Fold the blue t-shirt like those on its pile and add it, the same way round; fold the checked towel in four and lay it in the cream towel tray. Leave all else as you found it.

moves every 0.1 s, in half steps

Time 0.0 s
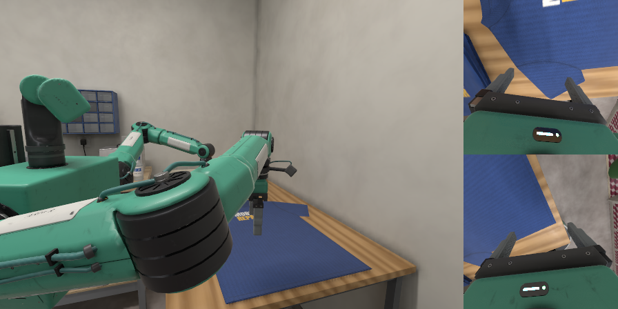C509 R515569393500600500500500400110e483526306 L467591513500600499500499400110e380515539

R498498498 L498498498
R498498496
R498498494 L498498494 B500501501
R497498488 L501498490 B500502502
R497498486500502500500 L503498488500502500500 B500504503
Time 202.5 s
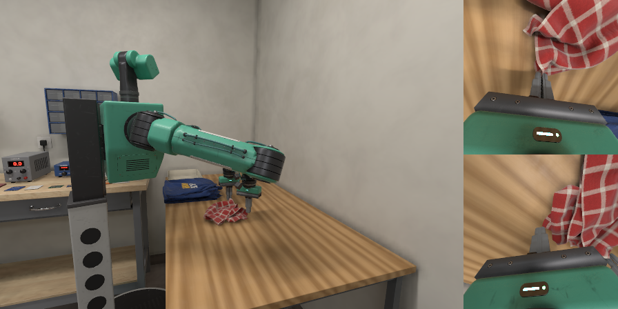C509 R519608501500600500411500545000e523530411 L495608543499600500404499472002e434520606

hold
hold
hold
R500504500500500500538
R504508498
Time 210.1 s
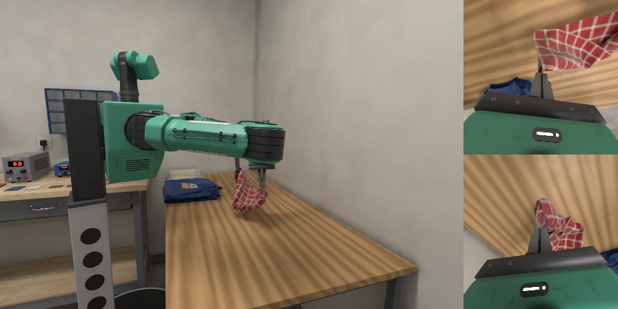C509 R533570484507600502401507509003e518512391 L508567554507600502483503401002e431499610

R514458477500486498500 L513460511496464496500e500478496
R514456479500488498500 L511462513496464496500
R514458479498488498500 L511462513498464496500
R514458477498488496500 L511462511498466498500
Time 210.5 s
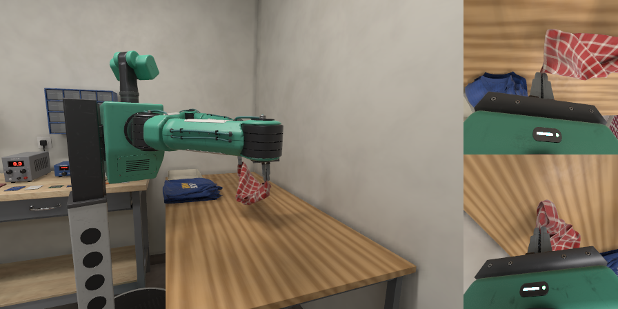C509 R537561479509600503400509499003e516509386 L511559556509600502511501401002e430494610

R516458477498488496500 L511462511496466498500
R514460477500488498500 L509464511496464496500
R512460477500486498500 L509464513496464496500
R512460477498488496500 L509464513496464496500
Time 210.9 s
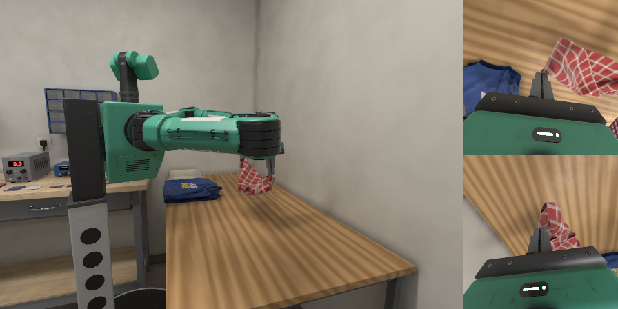C509 R541553474511599503401511490003e513507382 L514552559511599502536498407002e430491609

R514462475498488496500 L509464511496464496500e503478492
R514462475498488498500 L511464511496466496500
R514462475498488498500 L511464511498466496500
R514464475500488496500 L509466511498466496500
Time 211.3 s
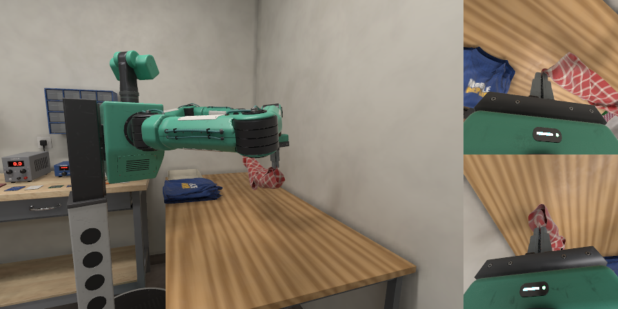C509 R544545469512599503403513481003e511505379 L517544561513599503559495420002e430486608

R512468479500488496500 L507472509496468496500
R510472481498490498500 L506474506496472498500
R507478487498492498500e496488496 L502480506498478498500
R505484490 L502486506500486498500
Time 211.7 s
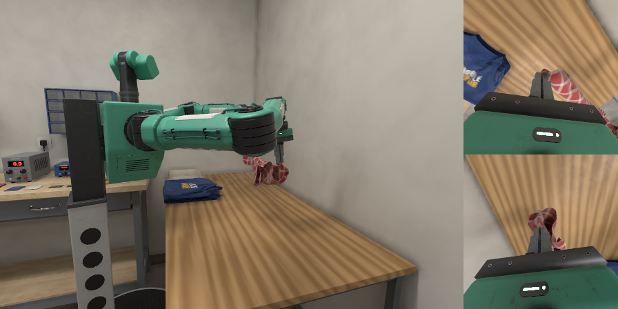C509 R547539465514599504405515474003e509504376 L519539562514599504575492434002e430484607

hold
L496496500500498500500
L496498500
hold
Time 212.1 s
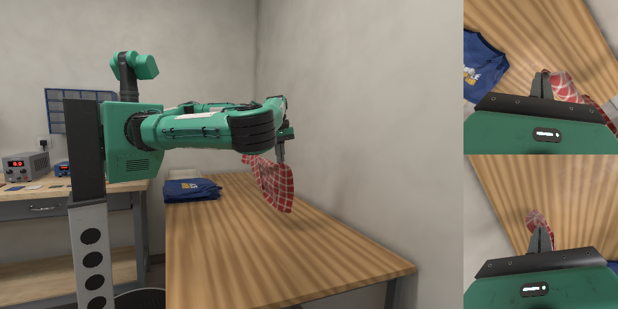C509 R548539464514599504405515473003e509503376 L519538563514599505577492436002e430483607

R496496500
R496496500500498500500
hold
hold
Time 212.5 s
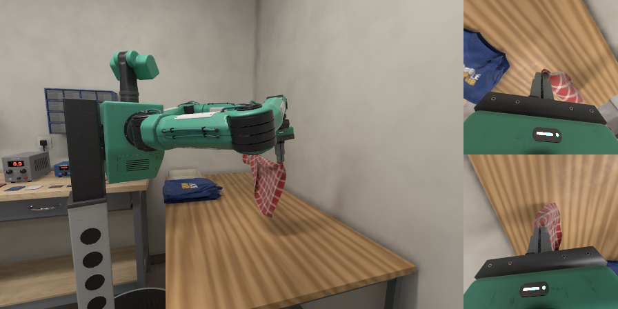C509 R547539464514599504405515472003e508503376 L519538563514599505577492436002e430483607

hold
hold
hold
hold
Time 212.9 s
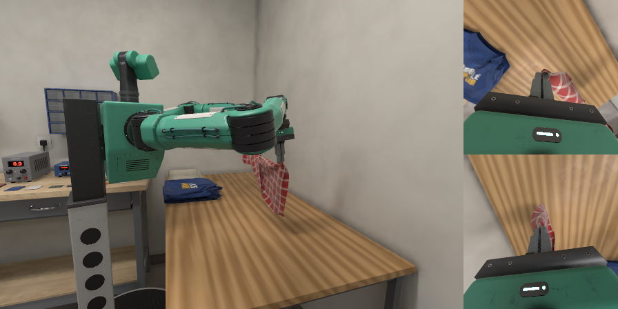C509 R548539464514599504405515472003e508503376 L519538563514599505577492436002e430483607

hold
hold
hold
hold
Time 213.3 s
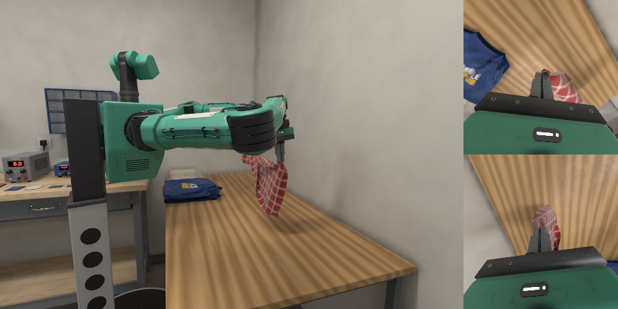C509 R548539464514599504405515472003e508503376 L519538563514599505577492436002e430483607

hold
hold
hold
hold
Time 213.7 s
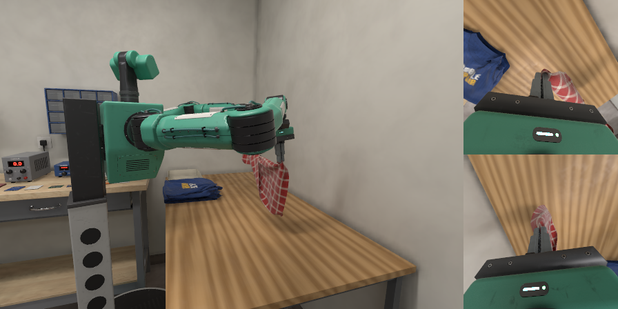C509 R548539464514599504405515472003e508503376 L519538563514599505577492436002e430483607

hold
hold
hold
hold
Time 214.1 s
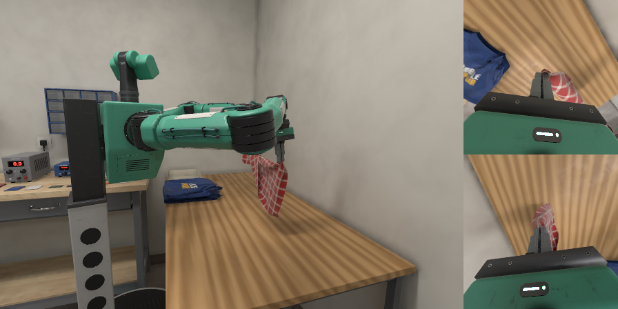C509 R548539464514599504405515472003e508503376 L519538563514599505577492436002e430483607

hold
hold
hold
hold
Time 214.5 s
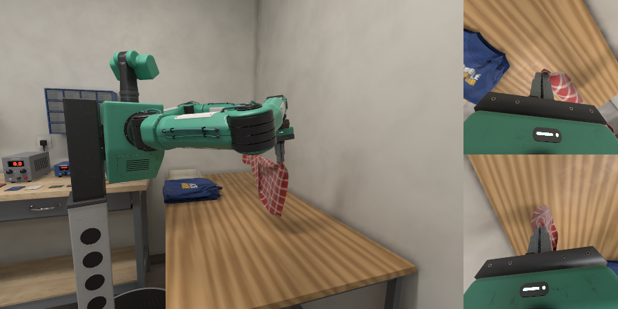C509 R548539464514599504405515472003e508503376 L519538563514599505577492436002e430483607

hold
hold
hold
hold
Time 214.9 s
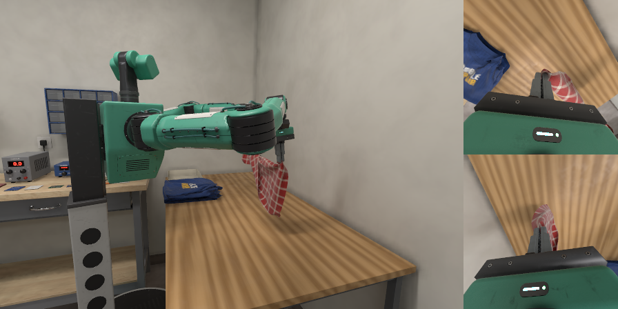C509 R548539464514599504405515472003e508503376 L519538563514599505577492436002e430483607

hold
hold
hold
hold
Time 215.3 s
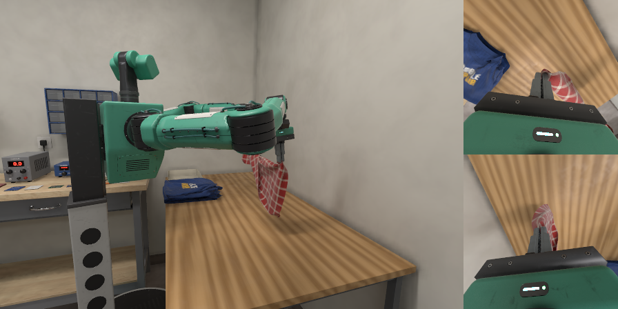C509 R548539464514599504405515472003e508503376 L519538563514599505577492436002e430483607

hold
hold
hold
hold
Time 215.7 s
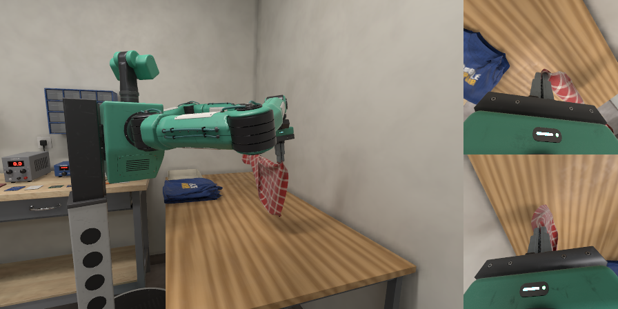C509 R548539464514599504405515472003e508503376 L519538563514599505577492436002e430483607

hold
hold
hold
R502508500 L502508502500508500500
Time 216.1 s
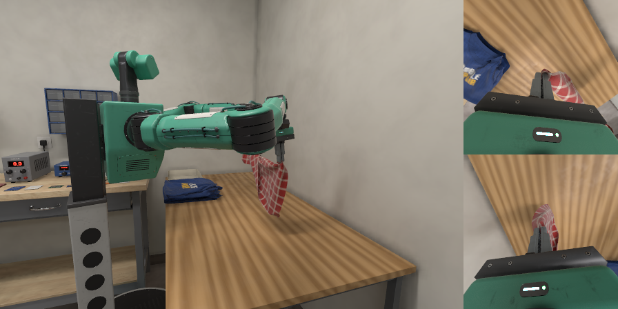C509 R548539464514599504405515472003e508503376 L519538563514599505577492436002e430483607

R508520501 L506520500502516502500
R512534501 L510534501502524502500
R514544501 L514542501504532504500
R512548499 L512548501504536504500e519528487
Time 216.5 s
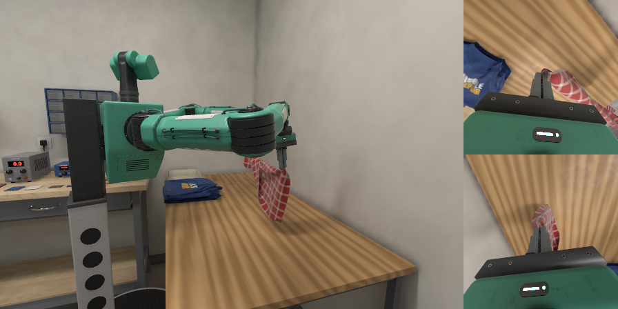C509 R550546464514599504405515472003e509505376 L522545563513599504565495424002e433488606

R510546499 L510546499504536502500e519528487
R506542498 L506544498504536502500e517530489
R502542498 L502544498504536504500e515528489
R502542496 L502544496504536504500e513526489
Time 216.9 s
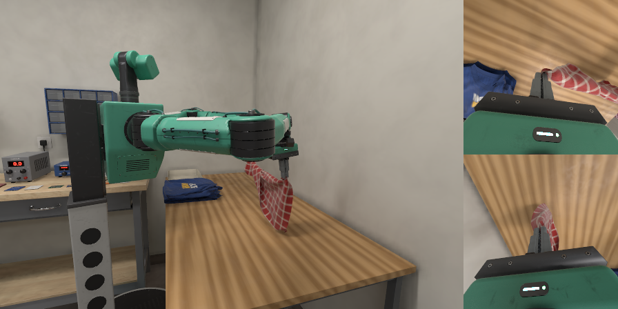C509 R553556464514599504405515472003e508507375 L524556562510599503542498409002e435493604

R500542494 L500544496504536504500
R498540494 L496542496502536502500
R494540494500500500500 L492542493502536502500
R488538493500500502500 L490542493502536502500
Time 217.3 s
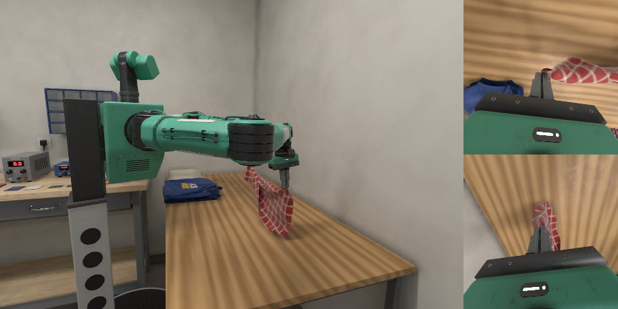C509 R553565462514599504405514472003e508510374 L524565561509600502516501401002e437499603

R487538493 L487542491502538502500
R485536491500500502500 L485540491502536502500
R481536490 L481540490502536502500e504520498
R477536488498500502500 L477538490502536502500e504516498
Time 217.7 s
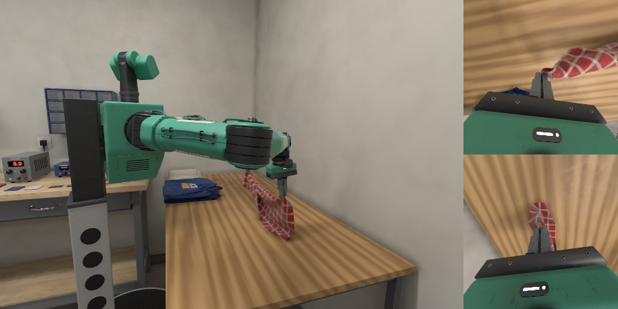C509 R550574460512599504405513472003e506511372 L522575559507600501488502401002e437504604

R475536488 L475538488502536502500
R475536488500500502500 L475542488504536502500
R475532490500500502500 L475538490504536502500
R473534488 L473538488502536502500
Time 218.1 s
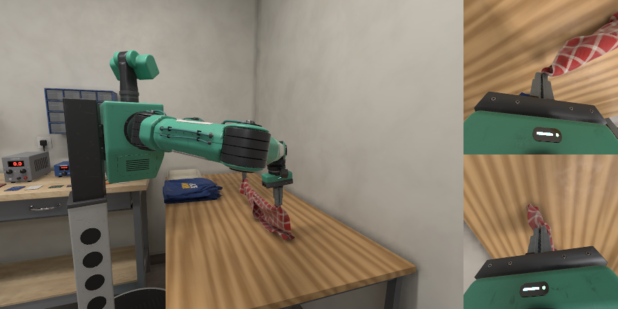C509 R545582458511599503405511472003e504513370 L517584556506600502462504408002e436508605

R473534488500500502500 L473540490502536502500
R473534488 L473542490502536504500
R473534490498500502500 L473542490500536504500e498520500
R471534490498500504500 L469544488500536504500e496518502
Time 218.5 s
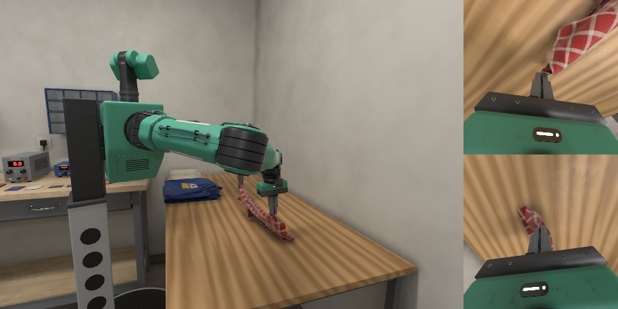C509 R540590455509600503404510472003e503514368 L511593554504600501438503422002e435513605

R467532489500500504500 L467544489500536504500
R463534487500500504500 L463544487500536504500
R463530487498500504500 L463540485500536504500
R459528485498500504500 L459540485500536504500
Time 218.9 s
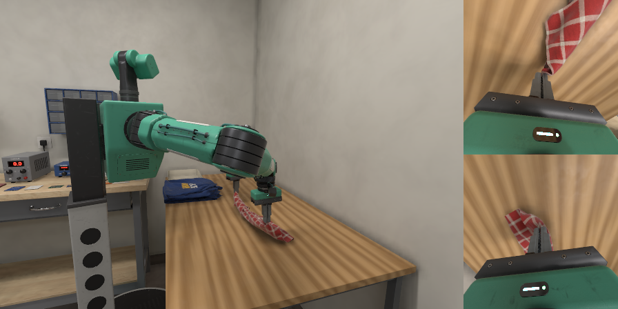C509 R534597453507600502404507472003e501515367 L505601551502600500421501438002e434517606

R455526482500500504500 L455538484500536502500
R447524480500500504500 L449532482500530502500e494512506
R443522480498500506500 L443528480500526500500e491506509
R445518480498500506500 L445522480500522500500
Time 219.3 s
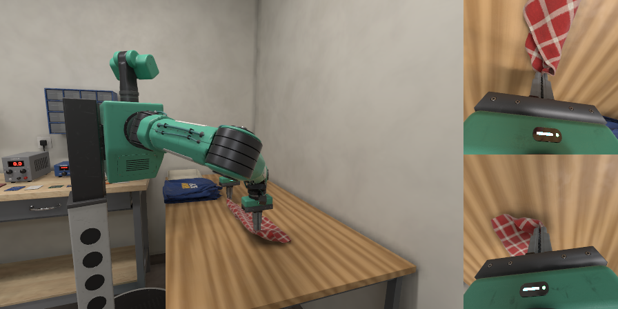C509 R522604448503600501404503472003e498515364 L494610547500600500408500462002e432520608

R451512484498500504500 L451516484500518500500
R463508487 L463510487500512500500
R473506490500500502500 L473508492500508500500
R486500497500500502500 L484504495
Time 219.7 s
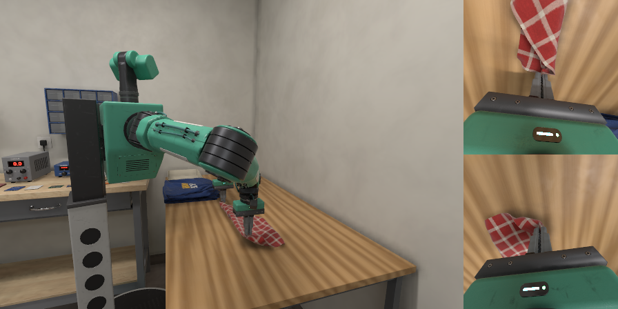C509 R514606445501600500404501472003e495515361 L486613544500600500404500471002e430521610

R494498500 L494500500500502502500
hold
hold
hold
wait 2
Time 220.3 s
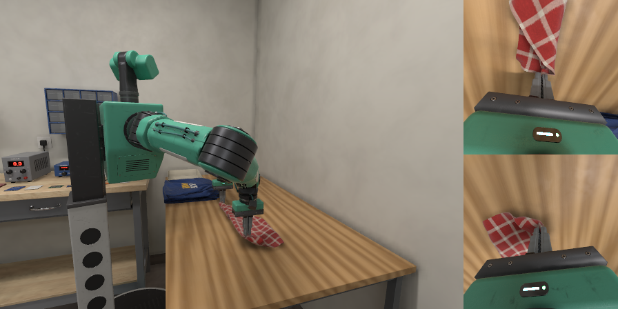C509 R514606445500600500404500472003e495515361 L486613544499600500404499472002e430522610

L498498500500500498528
hold
hold
hold
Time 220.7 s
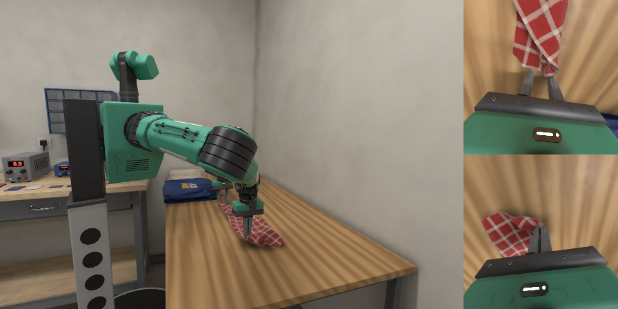C509 R514606445500600500404500472003e495515361 L486613544500600500404500472030e430522610

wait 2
L496490502500500500510
L496478504
L498466504
L504462504
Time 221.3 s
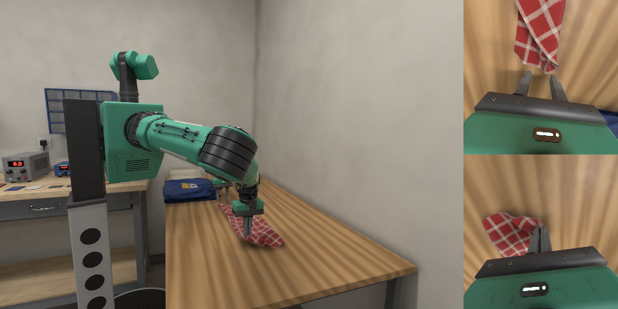C509 R514606445500600500404500472003e495515361 L485610544500600500404500472040e430519611

L520472504
L532486502
L534496501
L532498500e517500481
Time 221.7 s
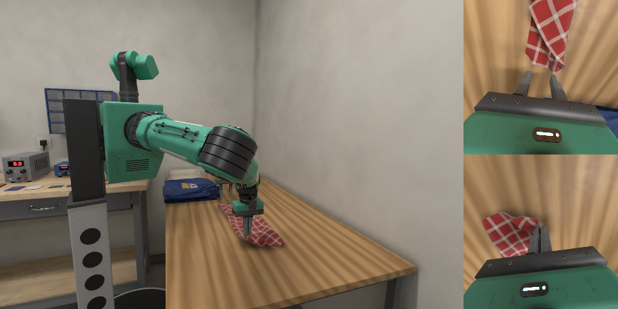C509 R514606445500600500404500472003e495515361 L492606545500600500404500472040e432518609

L524498500e515500483
L516498499e511498489
Le507504492
hold
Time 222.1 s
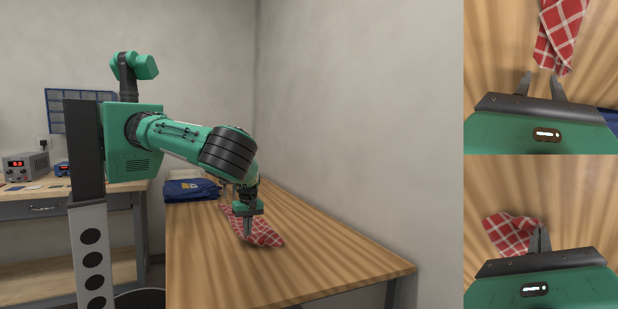C509 R514606445500600500404500472003e495515361 L496606545500600500404500472040e434518607

hold
hold
L500500500
L513510493
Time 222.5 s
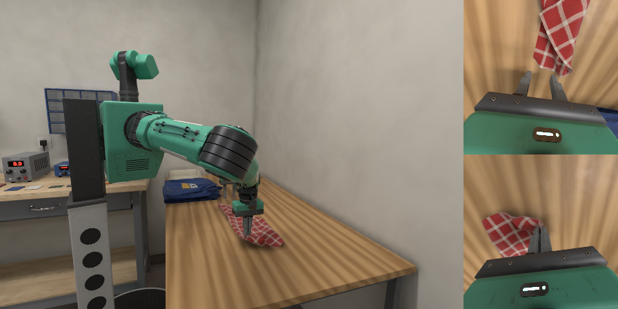C509 R514606445500600500404500472003e495515361 L496606545500600500404500472040e434518606

L523522486
L521532486
L513538491
L502544494
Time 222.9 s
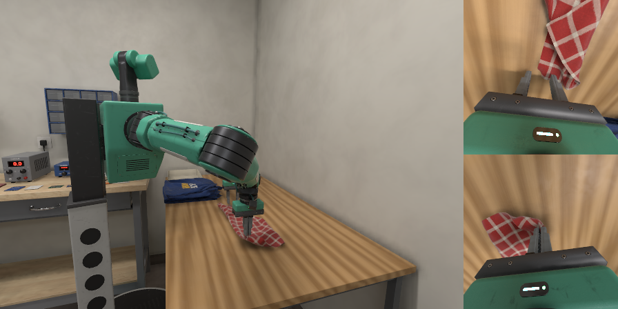C509 R514606445500600500404500472003e495515361 L501614542500600500404500472040e437523602

L498542500
L498526500
hold
hold
hold
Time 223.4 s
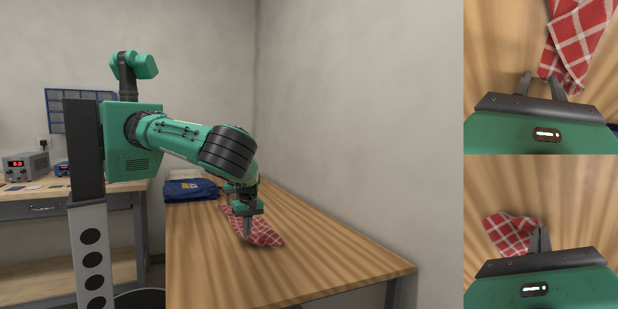C509 R514606445500600500404500472003e495515361 L501618542500600500404500472040e437527600

L496504500500500500497
hold
L498504502500500498497
hold
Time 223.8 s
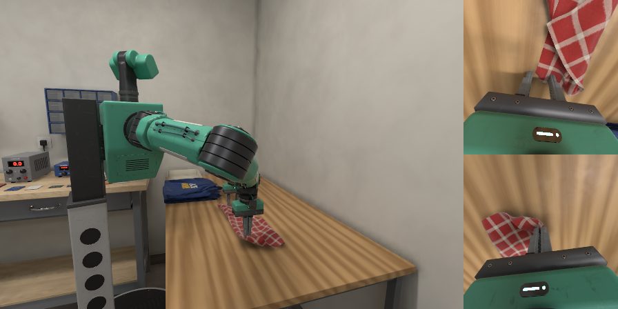C509 R514606445500600500404500472003e495515361 L500618542499600500404499472035e437527600

L498504502500500498497
hold
L498504500500500498497
hold
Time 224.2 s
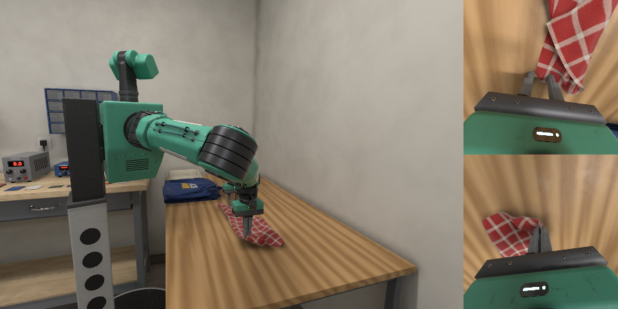C509 R514606445500600500404500472003e495515361 L500618542499600500404499472030e437527600

L498504502500500498497
Le504498496
L498504502500500500497
hold
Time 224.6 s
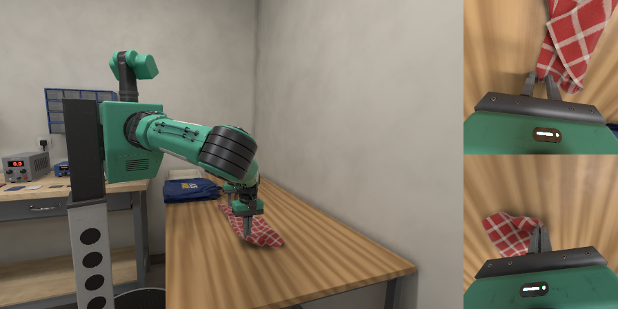C509 R514606445500600500404500472003e495515361 L500618542499600500404499472024e438526600

L498504502500500498497
hold
L498504502502500498497
hold
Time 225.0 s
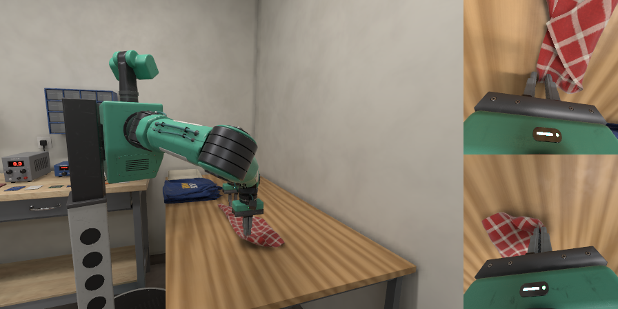C509 R514606445500600500404500472003e495515361 L500618542499600500404499472019e438526600

L498504502500500498497
hold
L498504502500500500497
hold
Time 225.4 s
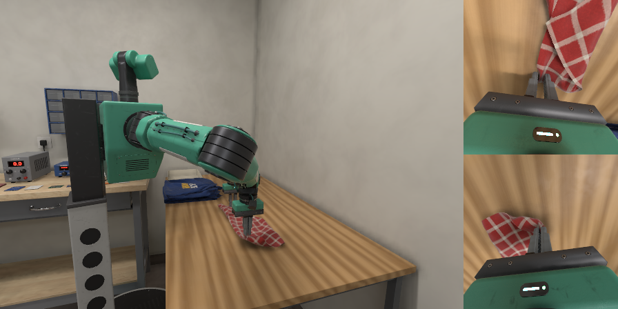C509 R514606445500600500404500472003e495515361 L500618542500600500404500472014e438526600

L498504500500500498497
hold
L498504502500500500497
hold
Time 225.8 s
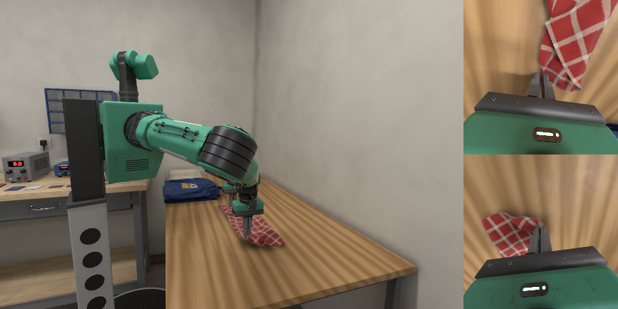C509 R514606445500600500404500472003e495515361 L500618542499600500404499472006e438526600

L498504502500500498497
hold
hold
hold
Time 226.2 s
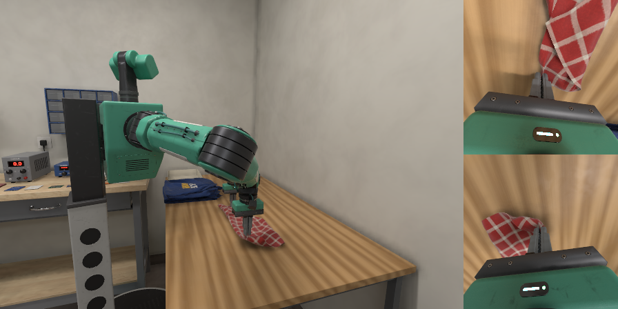C509 R514606445500600500404500472003e495515361 L500618542500600500404500472003e437526600

R512494505 L506496506
R525490510 L513488511
R541482515 L523472518
R553476516 L528458522
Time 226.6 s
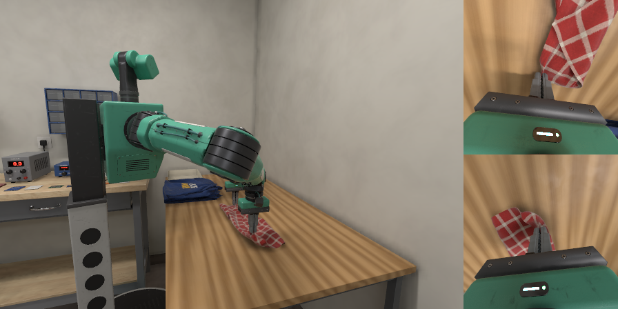C509 R521604447500600500404500472003e497516363 L505614545500600500404500472003e438525600

R555470516e522496522 L530450524
R553468516 L530448522
R551462516500500496500 L532446525502500498500
R547460516 L530446522502500496500e504470498
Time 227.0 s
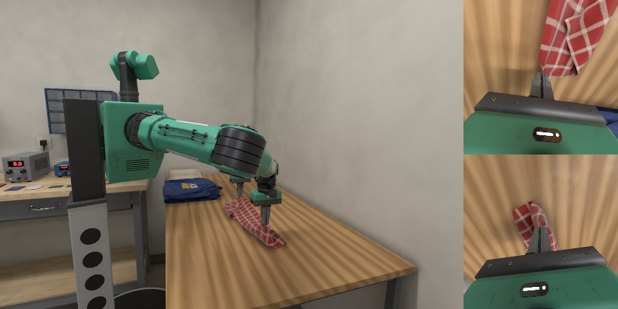C509 R533597451501600500404501472003e501515366 L512604549501600500404501472003e438520601

R545456516502500494500 L528442522502500494500e508466497
R543454517502500494500 L528442522502500494500
R537452517500500494500 L526440522500500494500
R537448519500500494500 L524440522500500494500
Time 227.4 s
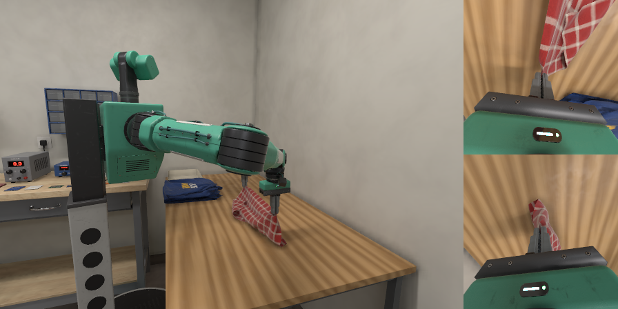C509 R542587454505600502404505472003e503514369 L519591554505600501404505472003e439513601

R533446517500500494500 L522438522502500494500
R529444516502500494500 L519438519502500494500
R521444514502500494500e507500509 L513434517e498464502
R517440513500500494500e509484511 L507434517500500496500e496464502
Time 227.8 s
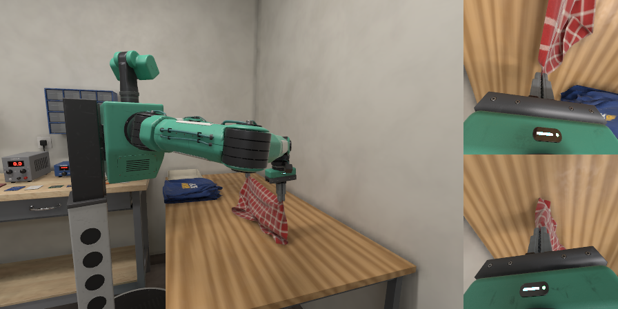C509 R548577457508600503404509472003e505513371 L522580557508600502404508473003e438506602

R513440511500500494500 L505432516502500494500e494466506
R511438511 L501434514e494468504
R507440511500500498500 L501432512500500498500e494466502
R507438511500500498500 L501432512500500498500
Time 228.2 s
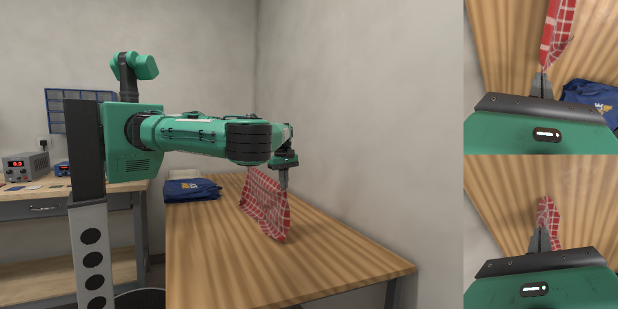C509 R551563460511599504405512472003e506509373 L524564561511599503405511473003e436498604

R505436510500500496500 L499432514
R503436510 L497434514500500498500
R501434510 L497432514500500496500
R501436510500500498500 L497432512
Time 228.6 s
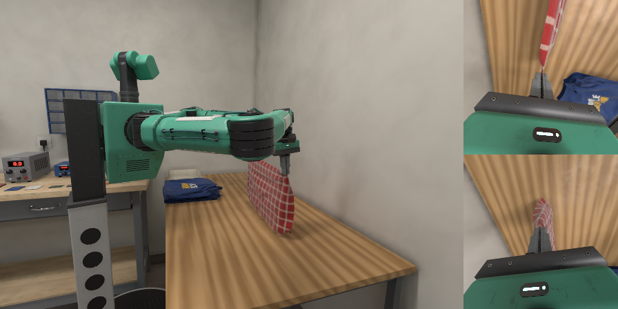C509 R553549462513599504405513472003e508507375 L524549564513599503405513473003e434491605

R499442508500500496500 L495440508502500498500e496470496
R498450506 L495448508e496472496
R496460506 L496458506500500498500e496480498
R496472506 L496472506
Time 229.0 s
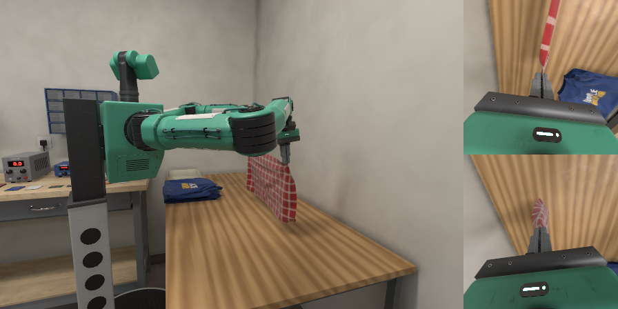C509 R553540463514599504405515473003e509504377 L524540565514599504405514473003e432485605

L496486504
R498494500
hold
hold
